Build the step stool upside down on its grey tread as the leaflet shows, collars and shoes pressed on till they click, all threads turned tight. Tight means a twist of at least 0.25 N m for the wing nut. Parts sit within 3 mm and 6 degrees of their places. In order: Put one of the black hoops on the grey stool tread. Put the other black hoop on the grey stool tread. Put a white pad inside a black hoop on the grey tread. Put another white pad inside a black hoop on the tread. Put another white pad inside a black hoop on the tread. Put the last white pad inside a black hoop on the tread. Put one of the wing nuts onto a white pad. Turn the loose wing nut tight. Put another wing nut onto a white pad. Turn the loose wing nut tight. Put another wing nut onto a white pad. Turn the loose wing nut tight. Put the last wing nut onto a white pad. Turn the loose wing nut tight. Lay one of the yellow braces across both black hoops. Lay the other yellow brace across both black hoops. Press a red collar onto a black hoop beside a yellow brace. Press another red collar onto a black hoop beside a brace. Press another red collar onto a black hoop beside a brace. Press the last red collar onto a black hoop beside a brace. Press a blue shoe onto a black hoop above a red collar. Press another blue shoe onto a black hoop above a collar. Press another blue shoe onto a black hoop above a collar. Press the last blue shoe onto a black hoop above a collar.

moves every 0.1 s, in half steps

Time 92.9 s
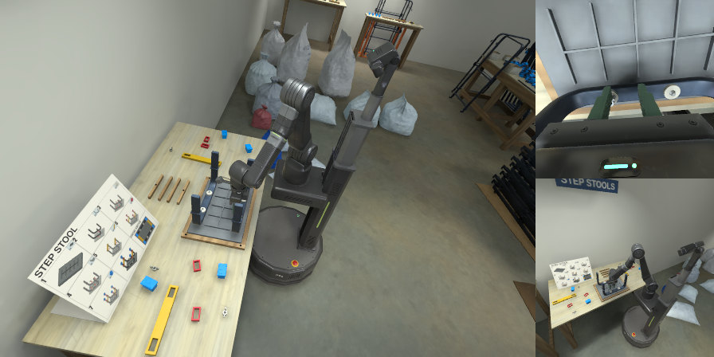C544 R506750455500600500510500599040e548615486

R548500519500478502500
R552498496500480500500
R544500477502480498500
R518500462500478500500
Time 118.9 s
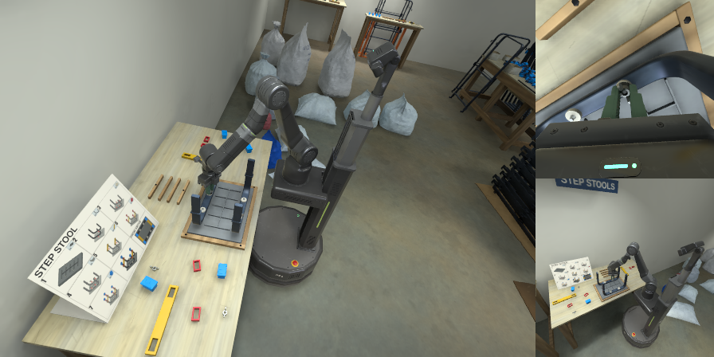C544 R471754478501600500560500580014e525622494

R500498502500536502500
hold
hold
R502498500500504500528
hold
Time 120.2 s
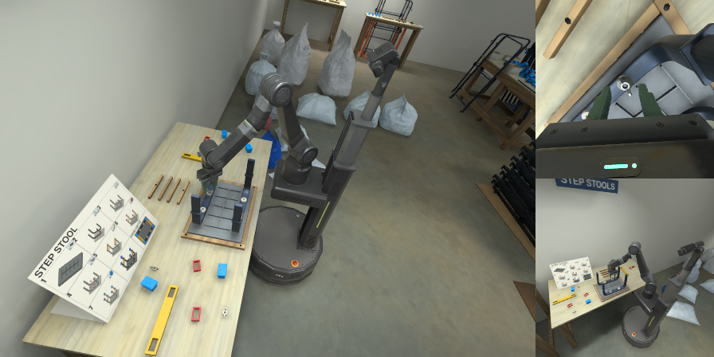C544 R471746478500600500572500570042e529619496

R502396502
R502386502
R502386502
R500388502
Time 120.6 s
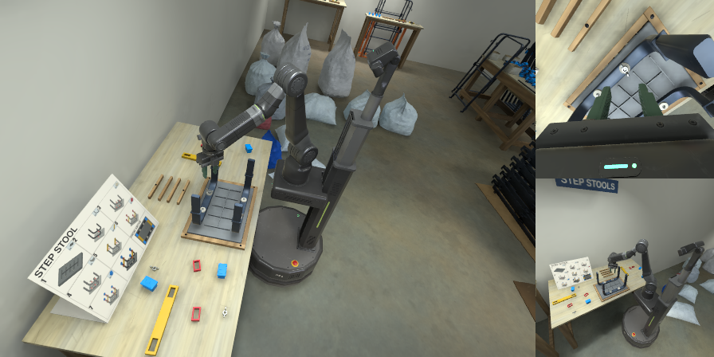C544 R471721478500600500572500570042e541611504

R502390502
R502396502
R500408500
R500432500
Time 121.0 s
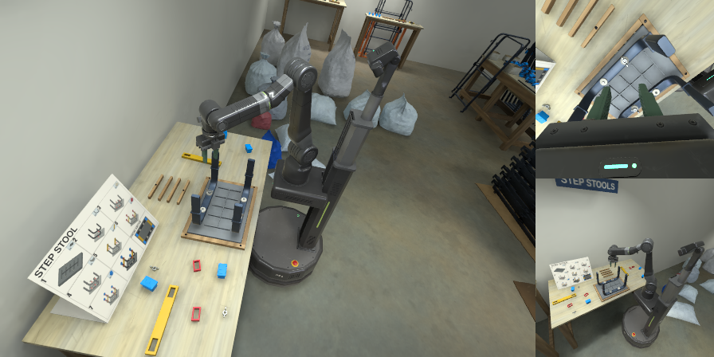C544 R471700478500600500572500570042e550607510

R502456502
R502478502
hold
hold
hold
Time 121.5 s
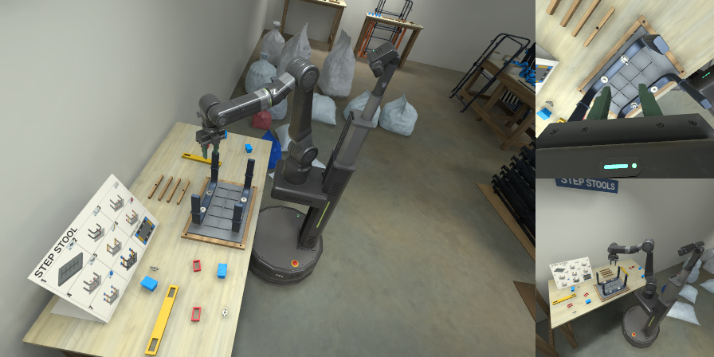C544 R471696478500600500572500570042e551606511

hold
hold
R500500502
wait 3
B500503500
B497512500
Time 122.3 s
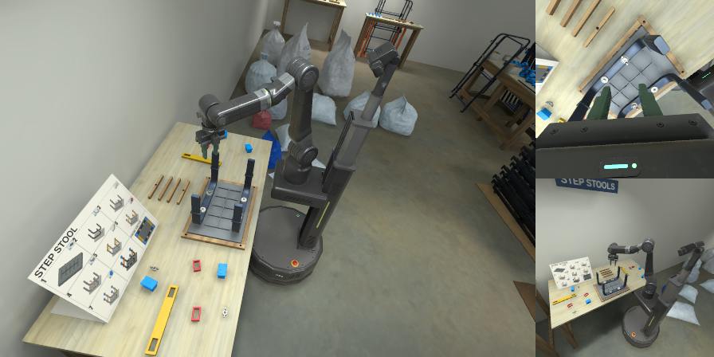C544 R471696478500600500572500570042e551606511

B493525501
B490538502
R503500494 B487549502
B485555501
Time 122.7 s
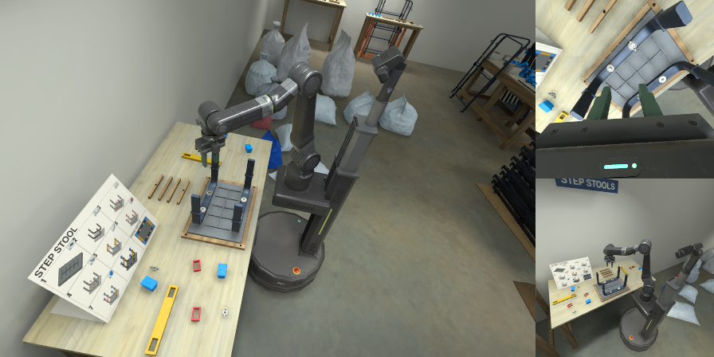C544 R473696462500600500571500570042e554606495

B484558502
B484559502
B485556502
B487549502
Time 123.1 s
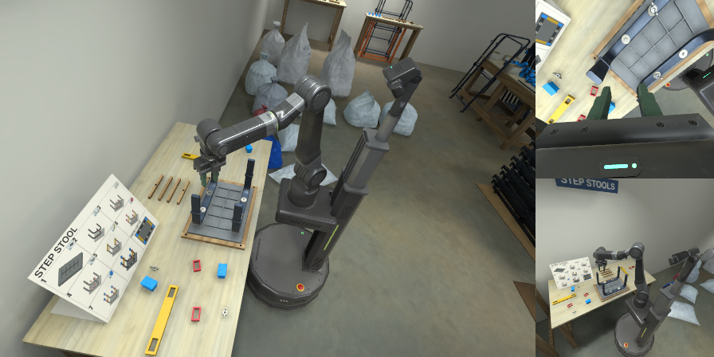C544 R478697435500600500571500570042e558606469

B490540502
B492529501
B495516500
hold
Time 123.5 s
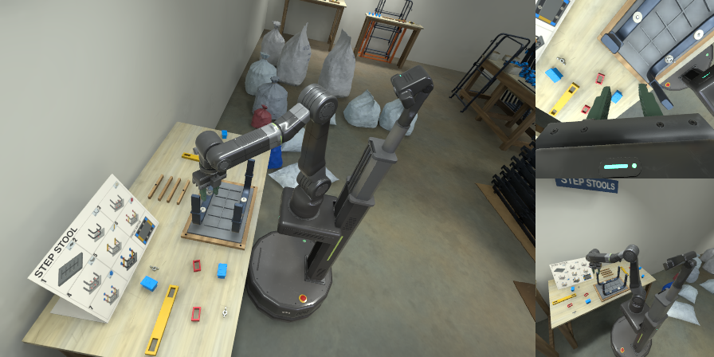C544 R480697421500600500571500571042e560606455

hold
hold
hold
hold
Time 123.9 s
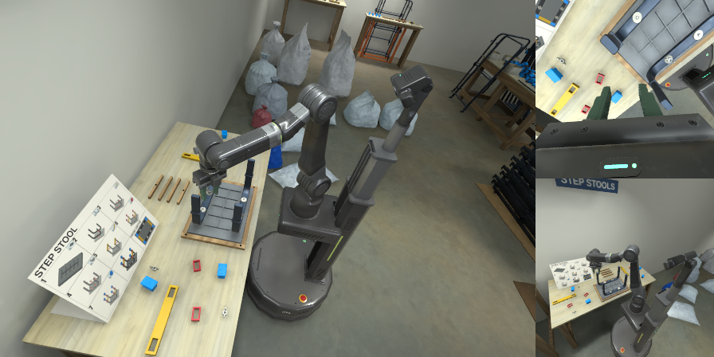C544 R480697421500600500571500571042e560606455

hold
hold
R502478502
R496462496500498500500
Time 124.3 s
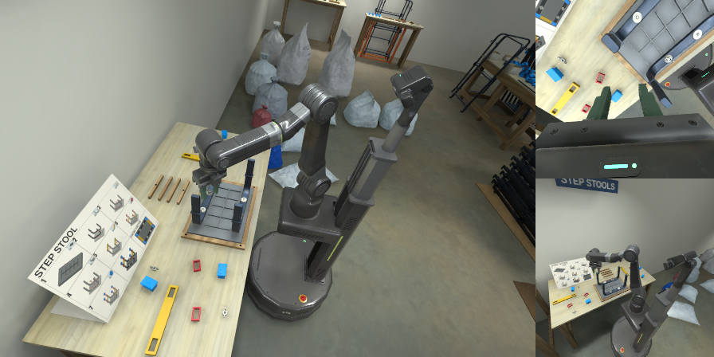C544 R480694421500600500571500571042e561606456

R474488476500492500500
R449530453500484500500
R438560444500480500500
R441574445500476500500
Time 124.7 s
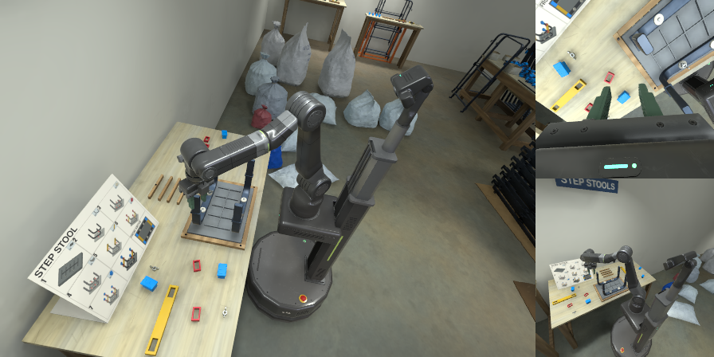C544 R469701411500600500562499579042e551611448

R443580447500474500500
R443582449498472500500
R445582449498470502500
R447580451498470502500
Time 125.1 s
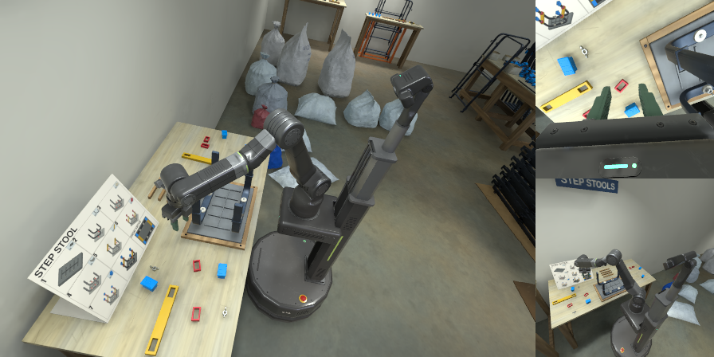C544 R457719399501600501543499590042e535622436

R447580451498472500500
R445582451498474500500
R445582449500474502500
R447578451500476502500
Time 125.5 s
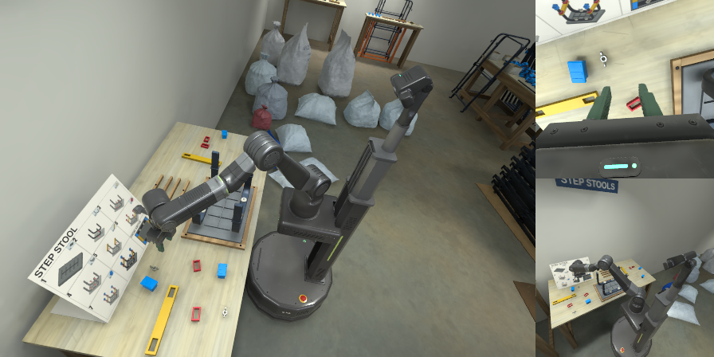C544 R444737388501600501524499597042e522639425

R454570458498482502500
R463558465498486502500
R473540474
R482524484500496500500
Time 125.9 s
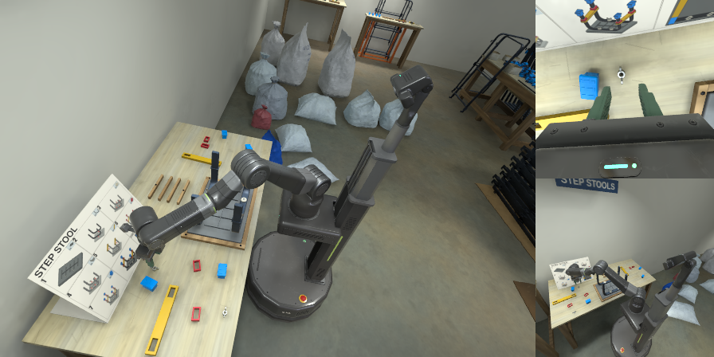C544 R437749381500600500516500599042e514653419

R491510495
R500502500
hold
hold
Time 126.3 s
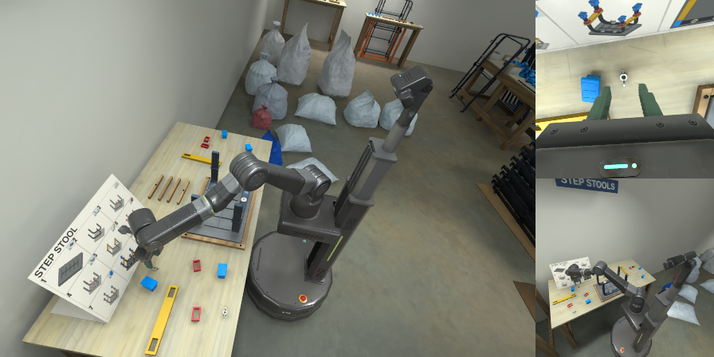C544 R436750380501600500515499599042e513656418

hold
hold
R502496502
hold
R502496502
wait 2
R502498502500500500494
hold
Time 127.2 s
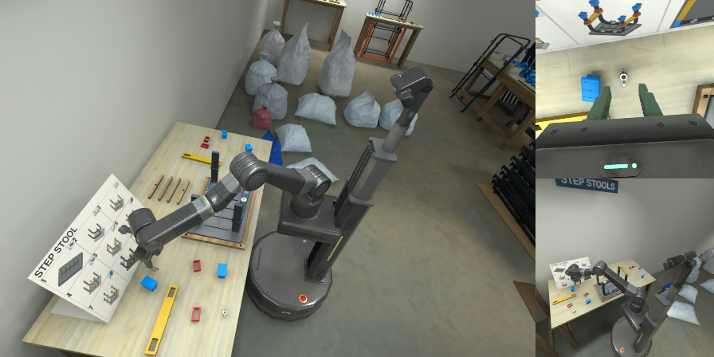C544 R436750380501600500515499599042e513656418

hold
hold
R502502502
R502520502
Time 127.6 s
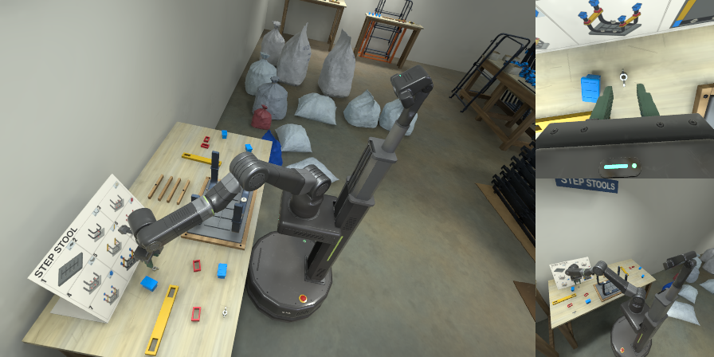C544 R436750380501600501515499599036e513656418

R500540500
R500554500
R500554500
R502544502
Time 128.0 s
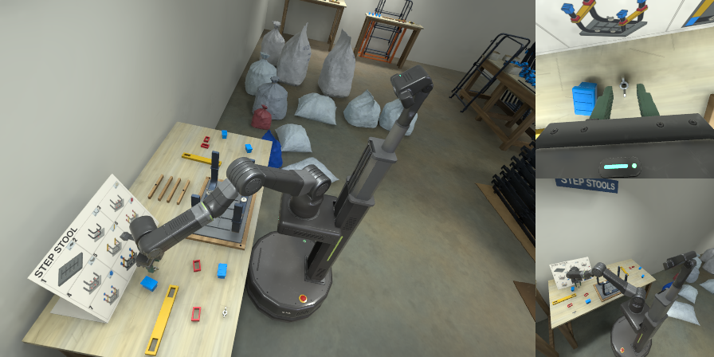C544 R436761380501600501515499599036e510661416

R502532502
R502516502
hold
hold
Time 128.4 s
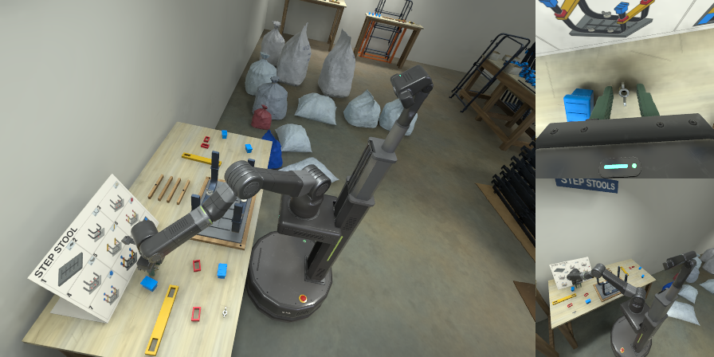C544 R436766380501600501515499599036e510664415

hold
hold
R500498502498500502464
hold
R502498502500500500500
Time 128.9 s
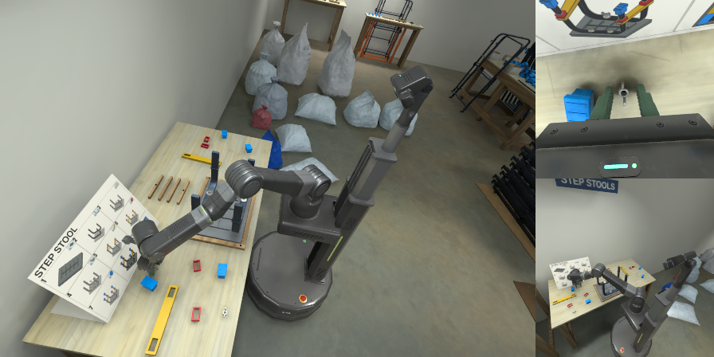C544 R436766380500600500515500599036e510663416

hold
hold
hold
R502486500
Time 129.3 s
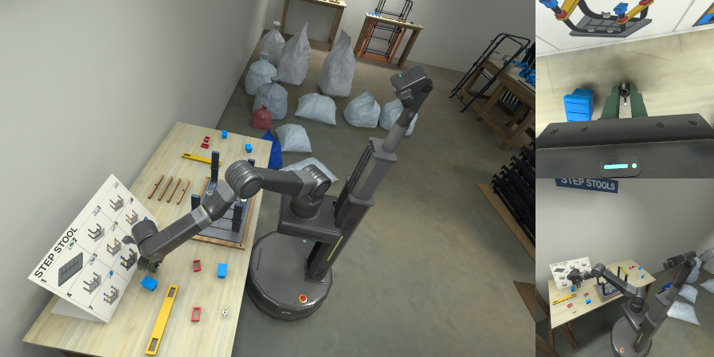C544 R436766380500600500515500599015e510663415

R502462500
R503430506500498500500
R507404513500494500500
R512388525500492500500
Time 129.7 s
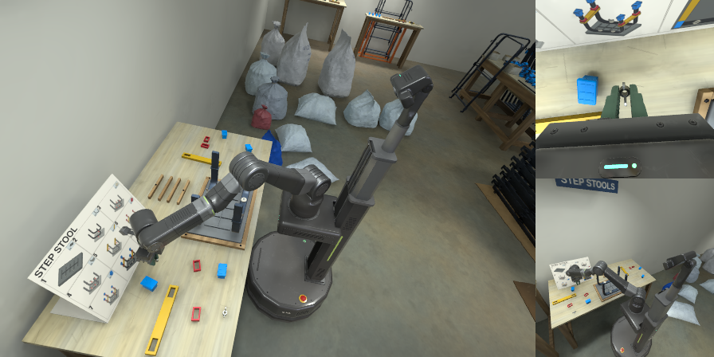C544 R436752381500600500513500599015e513656418

R518386536500488500500
R523392550500486500500
R528398560500482500500
R533404567500480500500
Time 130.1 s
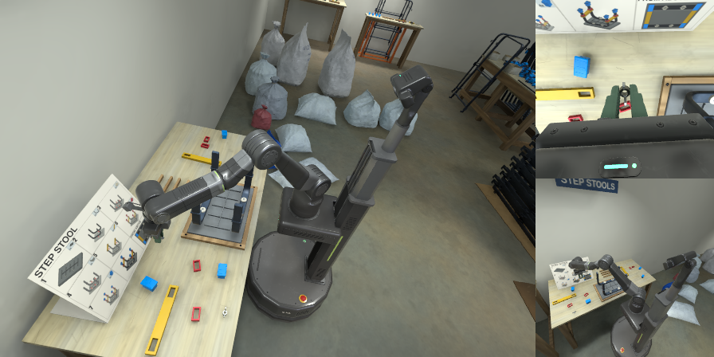C544 R441726393499600500500500600015e521639427

R537410575500478498500
R538416581502476498500
R540422585502472500500
R542428586500470500500
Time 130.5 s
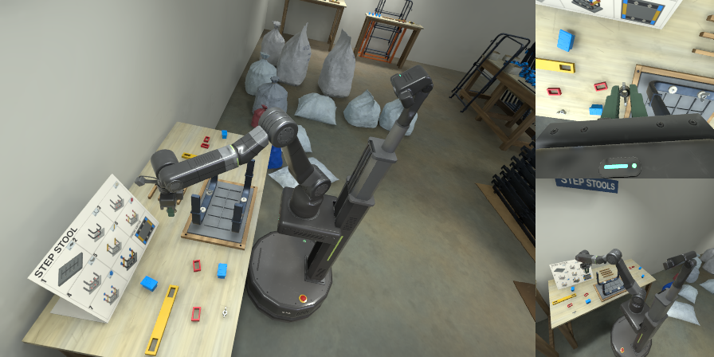C544 R450709410500600500480500598015e531624439

R543432590500470500500
R543442596500470500500
R548454602502468500500
R548480602502468500500
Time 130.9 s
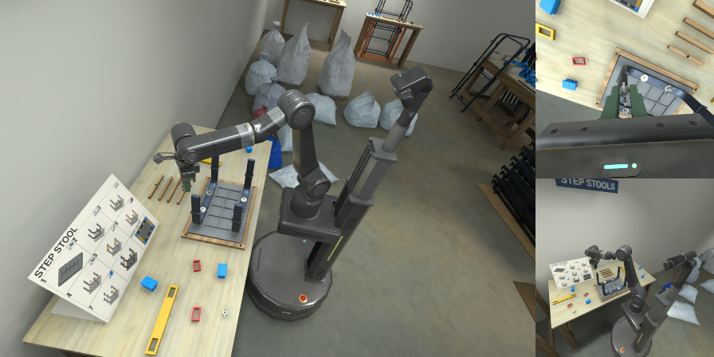C544 R459698431499600500458500591015e544613452

R548516598500472498500
R540554585500476498500
R530586565502480500500
R520606544502484500500
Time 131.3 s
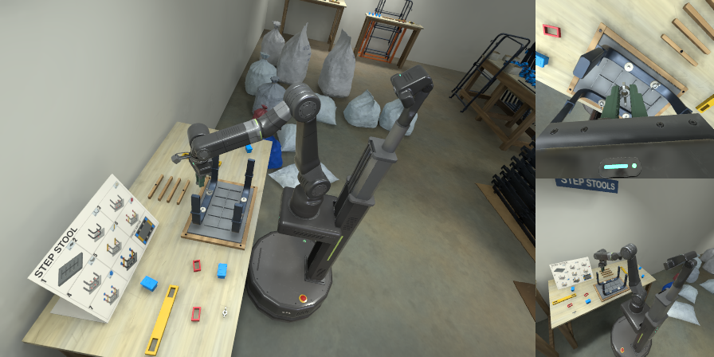C544 R466709447500600500444500583015e548610459

R513614527500488500500
R509608515500490502500
R507594509500492502500
R504572504
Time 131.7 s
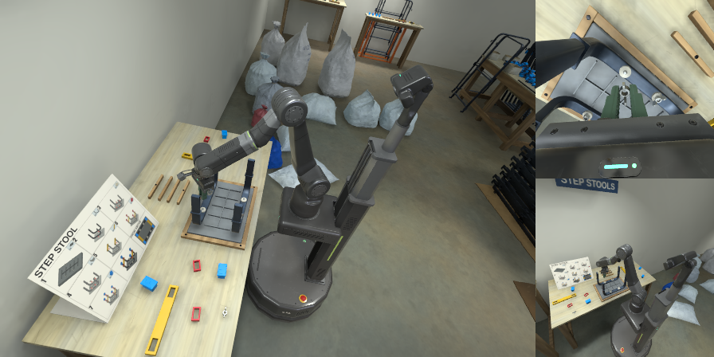C544 R468735451500600500437500578015e539614457

R502550502500498500500
R502528502
R502510502
hold
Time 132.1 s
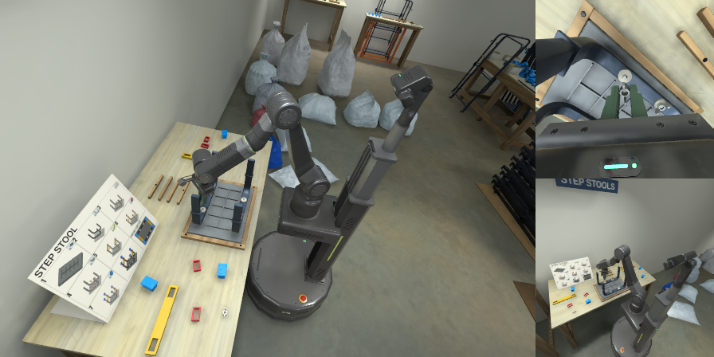C544 R468740451500600500437500577015e534617456

R502498500
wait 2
R502520502
R500540502
R500548500
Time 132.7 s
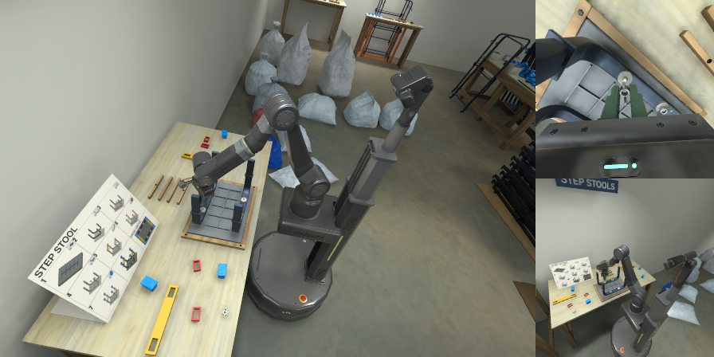C544 R468745451500600500437500578015e532619455

R500542500
R502532500
R504520502
R502508502
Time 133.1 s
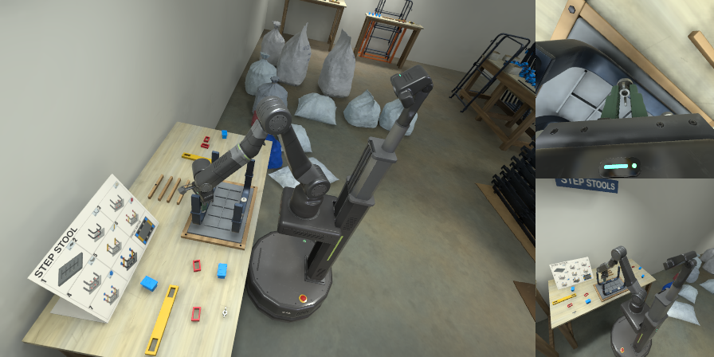C544 R468752451500600500437500578015e527622454

hold
R502500502
hold
R502500502500506500500
R502500502500538500500
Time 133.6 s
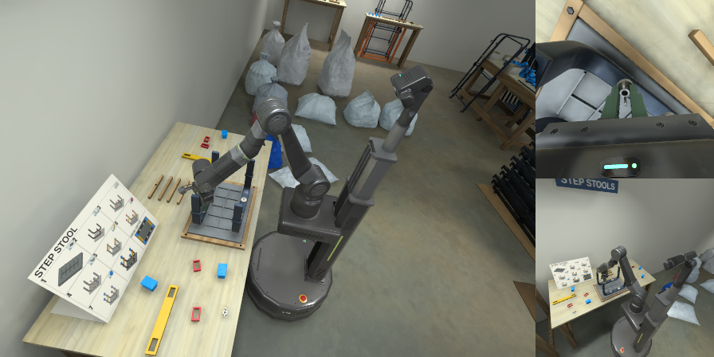C544 R468752451500600500441500581015e527622454

R502500502500574500500
R502500502500590500500
R502500502500594500500
R502500502500594500500
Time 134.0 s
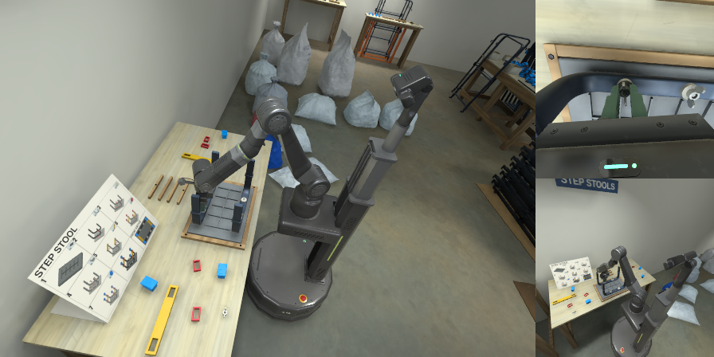C544 R468752451500600500503500600015e527622454

R502500502500594500500
R502500502500594500500
R502500502500588500500
R502500502500556500500
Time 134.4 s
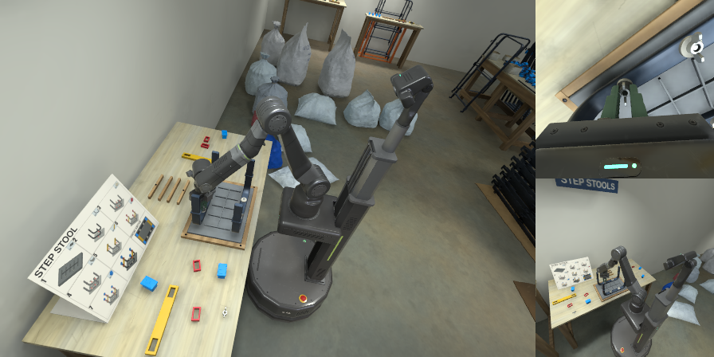C544 R468752451500600500558500581015e527622454

hold
hold
hold
R502500502500500500525
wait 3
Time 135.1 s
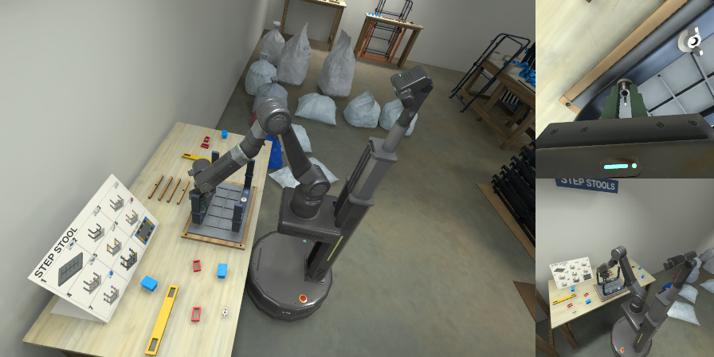C544 R468752451500600500565500576015e527622454

hold
hold
R502492502
R502482502
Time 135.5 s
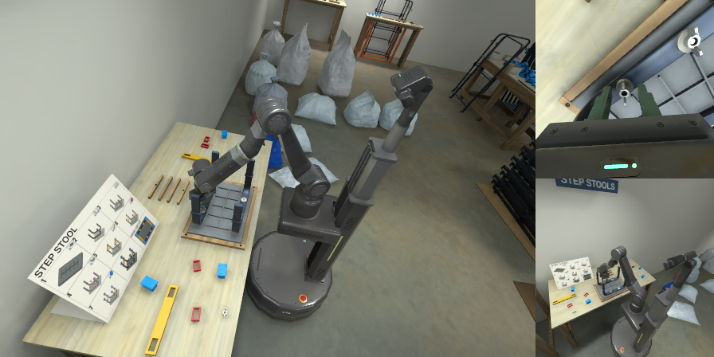C544 R468752451500600500565500576040e527622454

R495480515500496500500
R484488540500488500500
R489496553500480500500
R511500549500478500500
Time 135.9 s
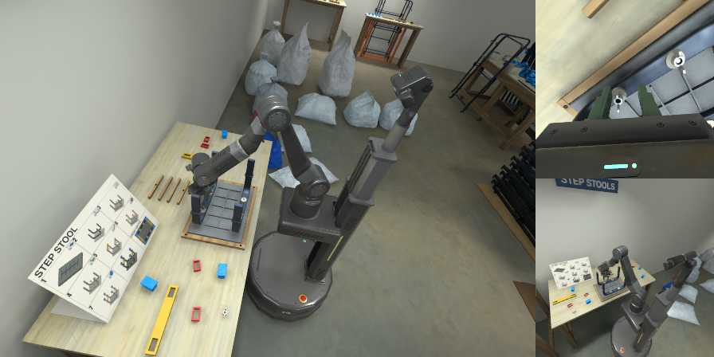C544 R466750458500600500558500581040e527621458

R533498529500480500500
R549498509502480500500
R549498487502478500500
R539500466500478500500
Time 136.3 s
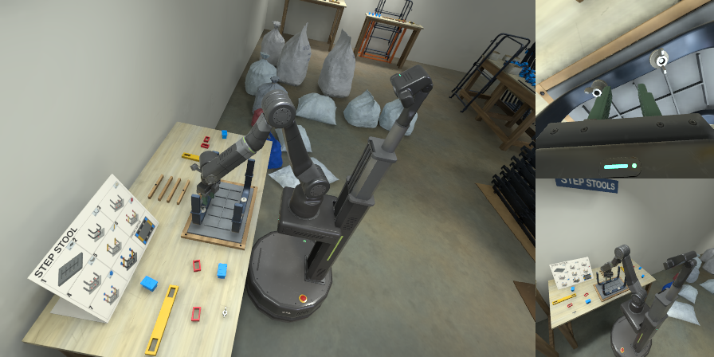C544 R474750460500600500545500589040e531618459

R516500458500478500500
R490500459500478500500
R465500471500478500500
R447500489498480500500
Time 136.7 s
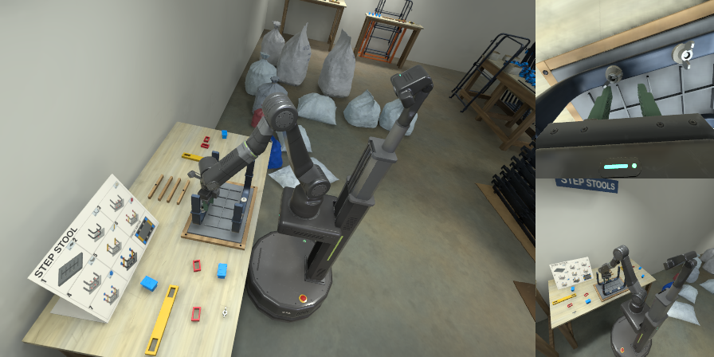C544 R473750453500600501530499596039e531619455

R441500510498480500500
R449498531500478500500
R476498542500478500500
R504498546498480502500
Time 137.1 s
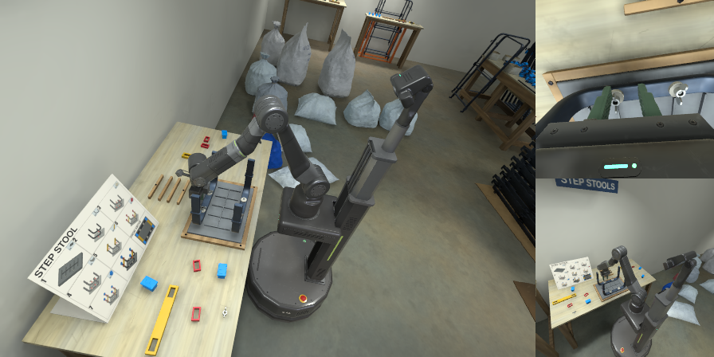C544 R463750457501600500514500599040e525623457

R532498537500480502500
R548498520500480500500
R552500497500478500500
R544500476500478500500
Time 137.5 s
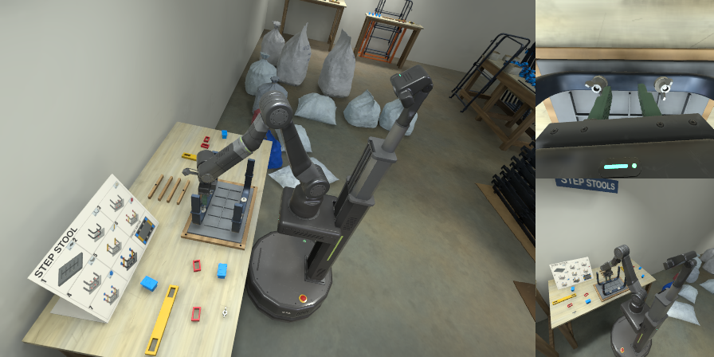C544 R471750462500600500498500600040e529619459

R520498460500478500500
R492500455502480498500
R466500461500480498500
R446500477498478500500
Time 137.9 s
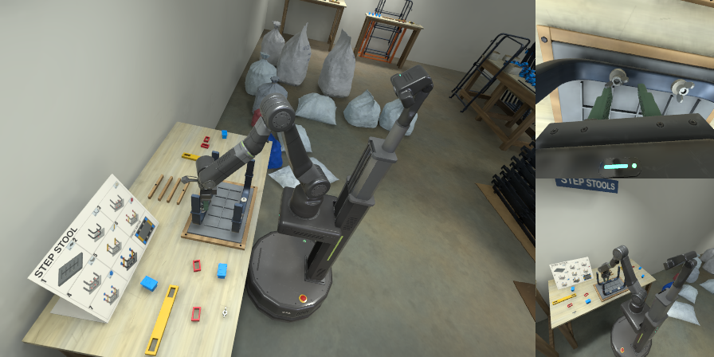C544 R470750453501600500482500598040e529621455

R442498498498478502500
R450500519500480502500
R473500537500480500500
R502498546500480500500
